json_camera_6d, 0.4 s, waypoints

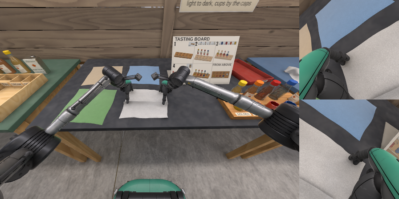R 77 -21 605, -16 74 65, -3 -66 75, 96, tips 15 -12 123, 24 106 124, 7 103 126, -10 40 66, -21 39 60. L -124 -27 613, 5 74 67, -3 67 -74, 96, tips 15 12 123, 24 -106 124, 7 -103 126, -10 -40 67, -21 -39 60. Base. Head 0 38. Camera 449, 0 -68 -73
{"right": {"position": [0.077, -0.021, 0.605], "rotation": [-0.987, -0.101, -0.128, -0.030, -0.661, 0.750], "gripper": 0.096, "thumb": [0.015, -0.012, 0.123], "index": [0.024, 0.106, 0.124], "middle": [0.007, 0.103, 0.126], "ring": [-0.010, 0.040, 0.066], "little": [-0.021, 0.039, 0.060]}, "left": {"position": [-0.124, -0.027, 0.613], "rotation": [0.999, -0.016, -0.050, -0.027, 0.668, -0.743], "gripper": 0.096, "thumb": [0.015, 0.012, 0.123], "index": [0.024, -0.106, 0.124], "middle": [0.007, -0.103, 0.126], "ring": [-0.010, -0.040, 0.067], "little": [-0.021, -0.039, 0.060]}, "base": [0.000, 0.000, 0.000], "head": [0.001, 0.665]}

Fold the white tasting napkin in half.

{"right": {"position": [0.078, -0.034, 0.622], "rotation": [-0.987, -0.102, -0.126, -0.029, -0.655, 0.755], "gripper": 0.096, "thumb": [0.015, -0.012, 0.123], "index": [0.023, 0.106, 0.125], "middle": [0.005, 0.114, 0.124], "ring": [-0.010, 0.040, 0.066], "little": [-0.021, 0.039, 0.060]}, "left": {"position": [-0.125, -0.035, 0.625], "rotation": [0.999, -0.017, -0.050, -0.026, 0.661, -0.750], "gripper": 0.096, "thumb": [0.015, 0.012, 0.124], "index": [0.024, -0.106, 0.124], "middle": [0.006, -0.112, 0.125], "ring": [-0.010, -0.040, 0.066], "little": [-0.021, -0.039, 0.060]}, "base": [0.000, 0.000, 0.000], "head": [0.001, 0.665]}
